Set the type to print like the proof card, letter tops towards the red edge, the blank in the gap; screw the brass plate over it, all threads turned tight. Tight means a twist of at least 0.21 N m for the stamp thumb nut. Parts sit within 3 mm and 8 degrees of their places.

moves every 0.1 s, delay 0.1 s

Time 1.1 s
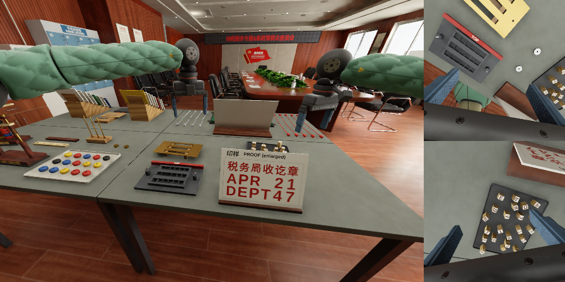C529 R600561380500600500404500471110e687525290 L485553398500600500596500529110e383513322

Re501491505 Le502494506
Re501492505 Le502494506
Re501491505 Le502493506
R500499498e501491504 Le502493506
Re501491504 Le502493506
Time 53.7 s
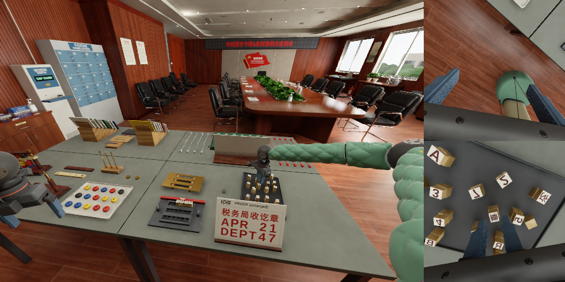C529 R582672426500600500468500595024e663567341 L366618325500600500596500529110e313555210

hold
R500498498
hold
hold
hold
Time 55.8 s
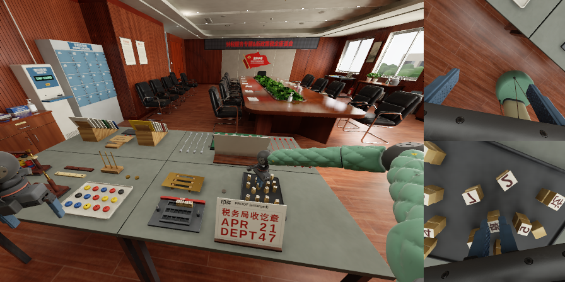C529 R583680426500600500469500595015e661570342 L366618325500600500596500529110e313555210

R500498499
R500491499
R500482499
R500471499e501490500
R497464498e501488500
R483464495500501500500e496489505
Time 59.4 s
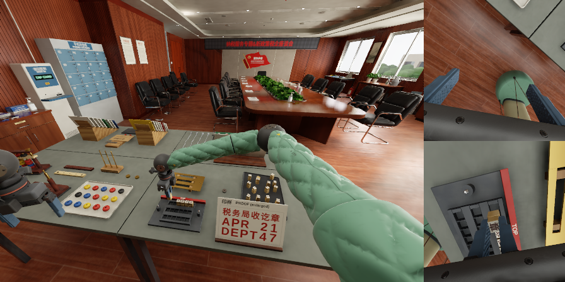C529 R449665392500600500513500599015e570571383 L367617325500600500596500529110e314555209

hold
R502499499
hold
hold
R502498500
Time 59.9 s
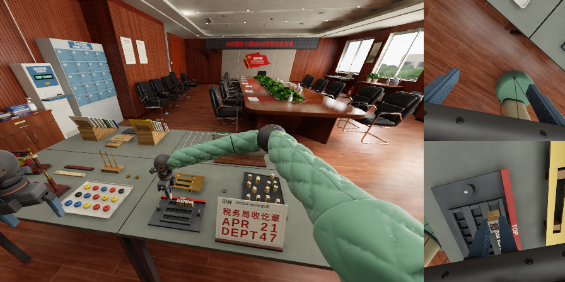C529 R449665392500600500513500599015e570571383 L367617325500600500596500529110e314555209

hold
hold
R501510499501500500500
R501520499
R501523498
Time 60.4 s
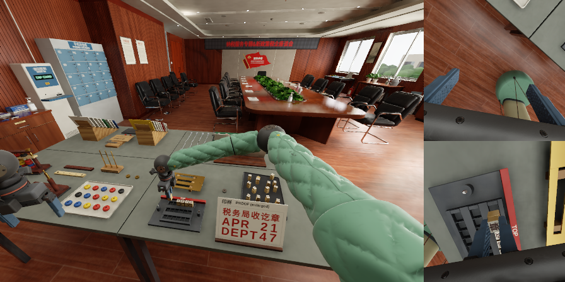C529 R449668392500600500513500599015e570572383 L367617325500600500596500529110e314555210

R501517500
R501513499
R501510499
R501506499
R501503499500500500510
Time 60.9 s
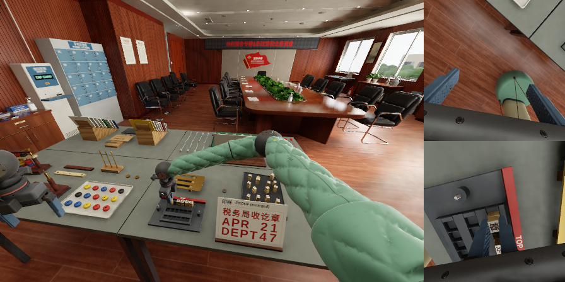C529 R449676392500600500513500599015e568578382 L367617325500600500596500529110e314555209

R501500500500500500509
hold
hold
R501497499
R501491499
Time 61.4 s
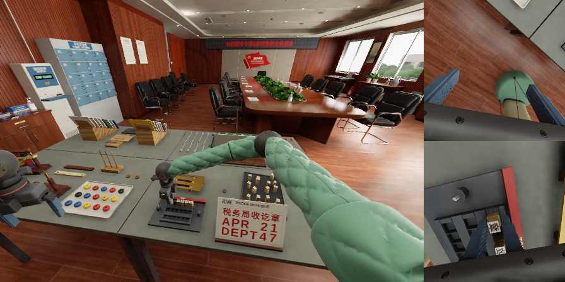C529 R449677392500600500513500599024e568578382 L367617325500600500596500529110e314555209

R501484499
R501476499
R504473499
R518477500500496500500
R535486502500491500500e527491499
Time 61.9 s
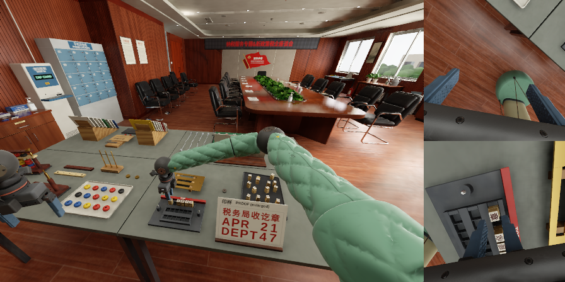C529 R450667392500600500513500599024e570574383 L367617325500600500596500529110e315555209

R548492504500487500500e538493497
R554496505500485500500e543495495
R557499504500485500500e545497493
R556498504499485500500e542495492
R555498504499485499500 Le500501507
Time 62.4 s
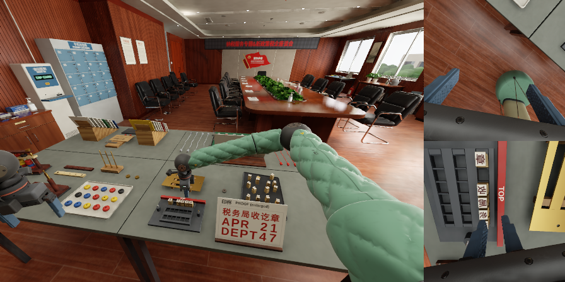C529 R475665394499600501488499599024e592569380 L367617325500600500596500529110e314555209

R556499504500484499500
R556497504500484500500
R557500504500485500500
R556499505500485500500
R557499504500485500500
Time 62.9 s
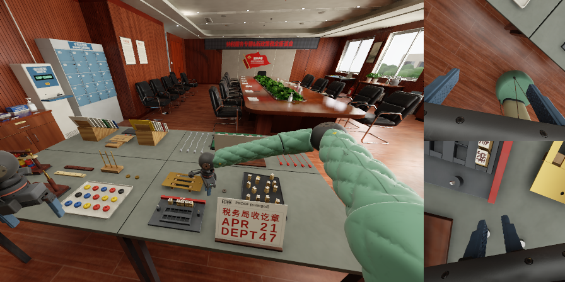C529 R504665397500600500460499592024e618565373 L366617325500600500596500529110e314555209

R556499504500485500500
R555499504500485500500e536496479
R556499504500485499500
R556499504500485499500
R557500505500484500500
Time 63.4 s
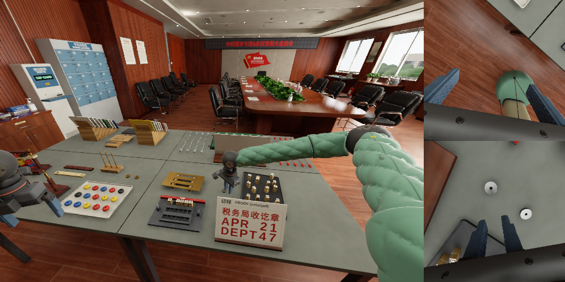C529 R533664400500600501437500577024e641563360 L366617325500600500596500529110e313555209

R557503504500484500500
R552507503500486500500e525500478
R542510503500489500500
R528511503500493500500
R515511500500496499500
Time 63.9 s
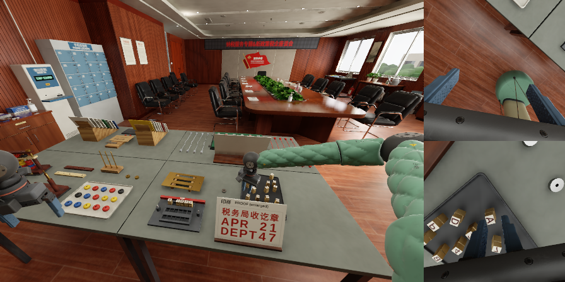C529 R558668402499600500420499560024e659563345 L366617325500600500596500529110e313555210

R504505499
R501501499
R500498499500500500500
hold
R501499499
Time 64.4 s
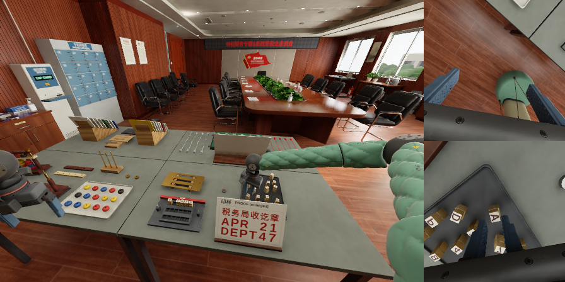C529 R560671402500600500418500558024e660564344 L366617325500600500596500529110e313555210

R500506500
R500512500
R500516500500501500500
R500515499
R500511499
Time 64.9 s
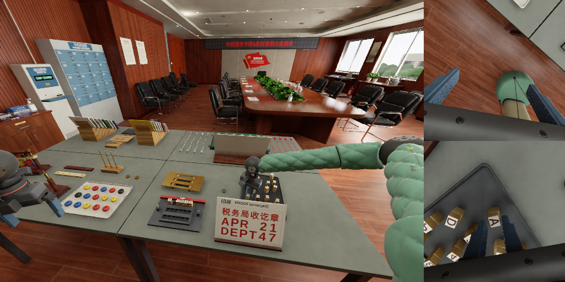C529 R560676403500600500419500558024e659566345 L366617325500600500596500529110e313555210

R501505499
hold
hold
R500499499500500500476
hold
hold
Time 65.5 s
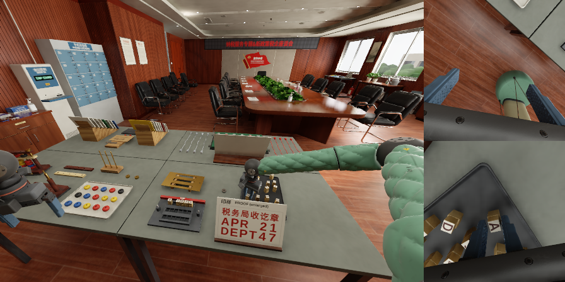C529 R560679403500600500419500558024e658567346 L366617325500600500596500529110e313555210

hold
R501497499
R501491499
R501483499
R501472499e502489499
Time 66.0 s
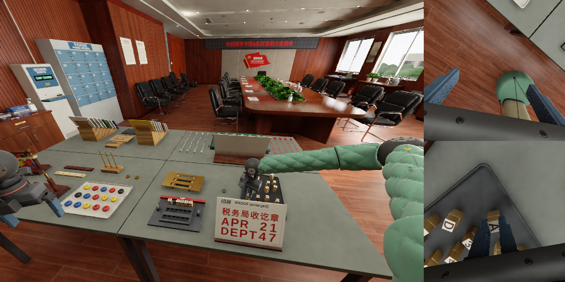C529 R560677402500600500419500558015e659567345 L366617325500600500596500529110e313555209

R498464499
R486462496500505500500
R472468491500510500500
R458480488500515500500
R449491487500518500500e465499532
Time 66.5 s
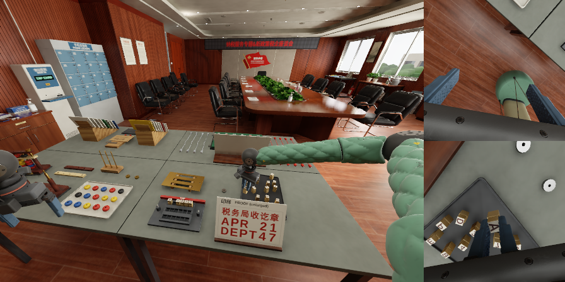C529 R552660400500600500425500566015e659561345 L366617325500600500596500529110e313555210

R446498488500519500500e459499535
R444498490500519501500e456500535
R445499491500520501500
R445498492500520500500
R445498493500520500500
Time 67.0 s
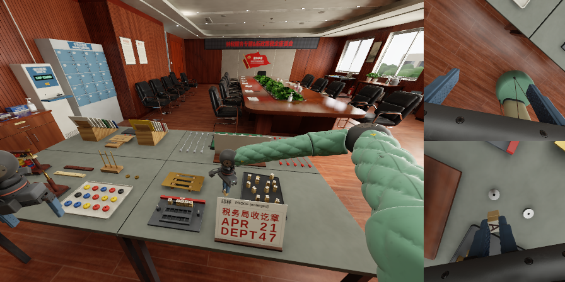C529 R526660395500600500449500586015e640561360 L366617325500600500596500529110e313555209

R446499493500519501500e450507527
R448499490500519501500e451505524
R449499486500520500500
R451499479501520500500
R452500474501519500500
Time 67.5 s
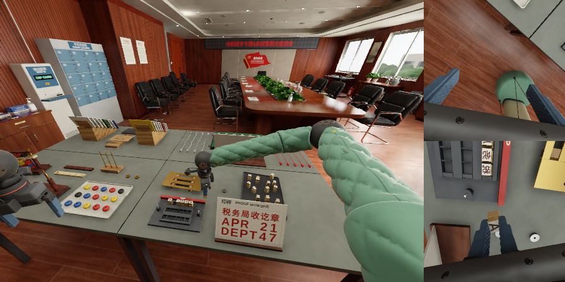C529 R495660389501600500487500599015e616563373 L366617325500600500596500529110e314555209

R459503473500517501500e458511513
R466507474500515501500e462509511
R478510482500511501500e472511507 Le500500508
R490510491
R498505497
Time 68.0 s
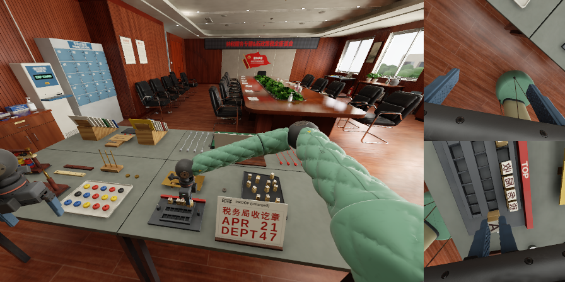C529 R477663378500600500513500599015e598567379 L367616325500600500596500529110e314556209

hold
hold
R501498500500501500500
hold
hold
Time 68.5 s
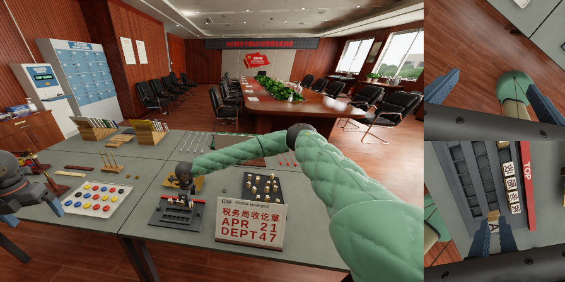C529 R477665378500600500514500599015e597569379 L366617325500600500596500529110e314555209

R501510499
R501521499500499500500
R501523499
R501518500
R501513499
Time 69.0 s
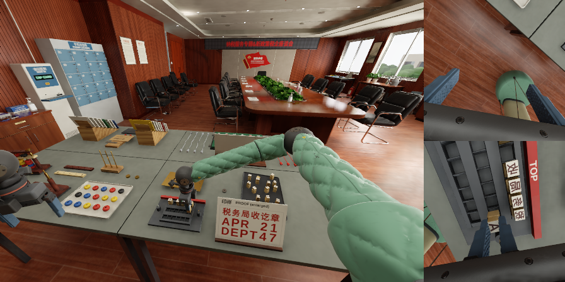C529 R477672378500600500513500599015e596573379 L366617325500600500596500529110e314555210

R501510499
R501506499
R502503499500500500510
R502501499500500500509
hold
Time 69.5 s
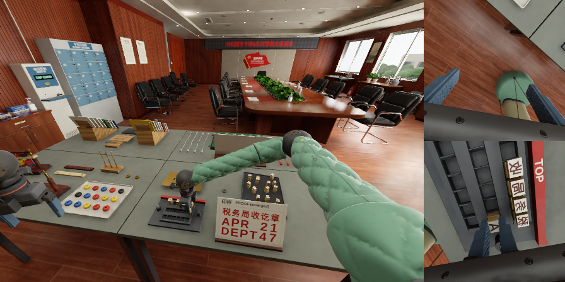C529 R477677378500600500513500599015e595576379 L366617325500600500596500529110e314555209

hold
hold
hold
R501497500
R501491500
R501484499
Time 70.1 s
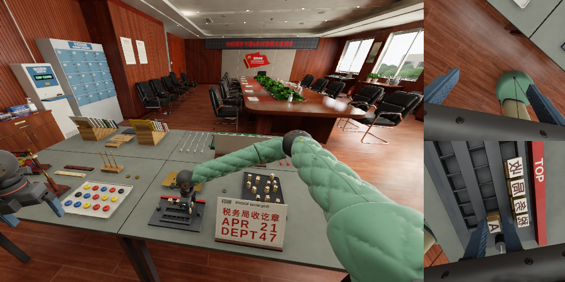C529 R477676378500600500513500599024e595576379 L366617325500600500596500529110e314555209

R501476499e497487502
R503473500500501500500
R512477504501506500500
R524485507500512500500
R534492510500516500500
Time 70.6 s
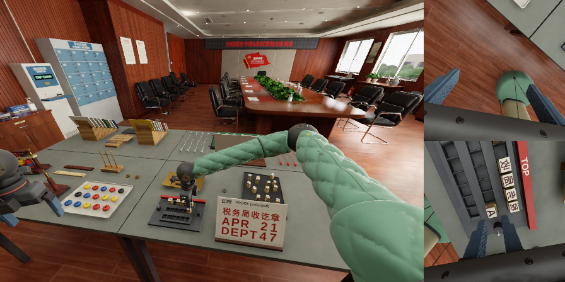C529 R480665379500600500519500598024e599569379 L367616325500600500596499529110e314555209

R538496512500518500500
R540498512500518500500
R540499511500519500500e532499488
R539499508500519500500e528499488
R540499508500519500500e531500486
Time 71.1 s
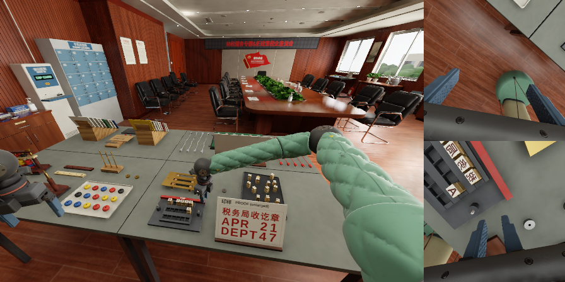C529 R497664384500600500546500589024e616569373 L366617325500600500596500529110e314555209

R540499506500519500500e531501485
R541499505500519500500
R541499503500518500500
R542499503500519500500
R541499502500519500500
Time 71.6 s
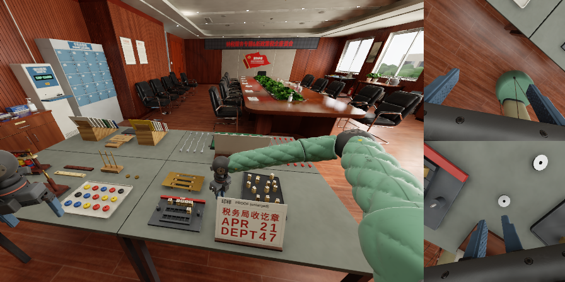C529 R520664388500600500576500565024e635568363 L366617325500600500596500529110e314555209

R541499501500519500500e526500481
R541499500500518499500e526496481
R542499500500519499500
R541499500500519500500
R541499498500518500500
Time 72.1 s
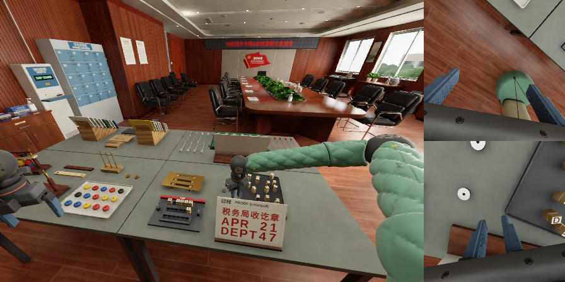C529 R541664389500600500594500535024e652567351 L366617325500600500596500529110e313555209

R541499497500518500500
R541499495500519500500
R540499494500519500500e524498474
R541500492500519500500e522496474
R540500491500519500500
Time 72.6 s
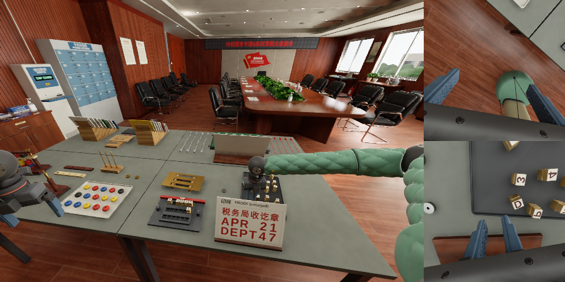C529 R562665387500600500600500501024e667567336 L366617325500600500596500529110e313555210

R539501490500519500500
R535505490500517500500
R530510491500514500500
R520512494500509499500
R510511497500505499500
